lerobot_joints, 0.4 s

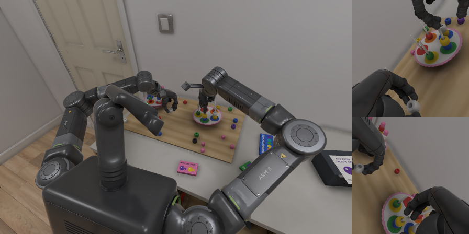R joints 133 40 -91 98 87 -72 39, 606 -116 909, 0 0 -100, 92 38 0, 29, tips 15 25 125, 24 69 126, 6 68 125, -10 40 66, -21 39 59. L joints 119 33 -82 96 79 -71 35, 617 60 856, -1 0 -100, -86 52 0, 18, tips 15 -31 124, 24 -63 125, 6 -64 125, -10 -41 60, -22 -40 54. Torso joints 84. Base. Camera -41 -248 1403, 71 30 -64, 34 -94 -7
{"right_j1.pos": 133.5, "right_j2.pos": 39.5, "right_j3.pos": -91.0, "right_j4.pos": 98.1, "right_j5.pos": 87.1, "right_j6.pos": -71.9, "right_j7.pos": 39.4, "right_grip.pos": 30, "right_thumb_x.pos": 14.9, "right_thumb_y.pos": 24.8, "right_thumb_z.pos": 124.9, "right_index_x.pos": 24.2, "right_index_y.pos": 68.9, "right_index_z.pos": 125.6, "right_middle_x.pos": 6.1, "right_middle_y.pos": 68.4, "right_middle_z.pos": 125.0, "right_ring_x.pos": -9.8, "right_ring_y.pos": 40.0, "right_ring_z.pos": 65.8, "right_little_x.pos": -21.4, "right_little_y.pos": 38.8, "right_little_z.pos": 59.4, "left_j1.pos": 119.4, "left_j2.pos": 32.9, "left_j3.pos": -81.8, "left_j4.pos": 95.7, "left_j5.pos": 79.3, "left_j6.pos": -71.4, "left_j7.pos": 34.6, "left_grip.pos": 18, "left_thumb_x.pos": 15.1, "left_thumb_y.pos": -30.9, "left_thumb_z.pos": 123.9, "left_index_x.pos": 24.2, "left_index_y.pos": -63.4, "left_index_z.pos": 125.4, "left_middle_x.pos": 6.1, "left_middle_y.pos": -63.8, "left_middle_z.pos": 125.1, "left_ring_x.pos": -10.2, "left_ring_y.pos": -41.5, "left_ring_z.pos": 60.1, "left_little_x.pos": -21.7, "left_little_y.pos": -40.1, "left_little_z.pos": 54.3, "t1.pos": 84.0, "forward.pos": 0.0, "left.pos": 0.0, "turn_left.pos": 0.0}

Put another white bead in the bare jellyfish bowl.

{"right_j1.pos": 127.2, "right_j2.pos": 45.0, "right_j3.pos": -90.1, "right_j4.pos": 107.9, "right_j5.pos": 89.5, "right_j6.pos": -64.2, "right_j7.pos": 27.1, "right_grip.pos": 30, "right_thumb_x.pos": 14.8, "right_thumb_y.pos": 25.0, "right_thumb_z.pos": 124.9, "right_index_x.pos": 24.1, "right_index_y.pos": 68.9, "right_index_z.pos": 125.6, "right_middle_x.pos": 6.1, "right_middle_y.pos": 68.2, "right_middle_z.pos": 124.9, "right_ring_x.pos": -9.8, "right_ring_y.pos": 40.0, "right_ring_z.pos": 65.8, "right_little_x.pos": -20.7, "right_little_y.pos": 38.9, "right_little_z.pos": 58.7, "left_j1.pos": 123.8, "left_j2.pos": 13.3, "left_j3.pos": -83.9, "left_j4.pos": 74.6, "left_j5.pos": 73.9, "left_j6.pos": -76.3, "left_j7.pos": 46.5, "left_grip.pos": 3, "left_thumb_x.pos": 15.2, "left_thumb_y.pos": -35.6, "left_thumb_z.pos": 123.1, "left_index_x.pos": 23.0, "left_index_y.pos": -60.3, "left_index_z.pos": 124.3, "left_middle_x.pos": 6.1, "left_middle_y.pos": -62.4, "left_middle_z.pos": 124.9, "left_ring_x.pos": -10.2, "left_ring_y.pos": -41.5, "left_ring_z.pos": 59.5, "left_little_x.pos": -21.3, "left_little_y.pos": -40.1, "left_little_z.pos": 54.0, "t1.pos": 84.2, "forward.pos": -0.2, "left.pos": 0.0, "turn_left.pos": 0.0}
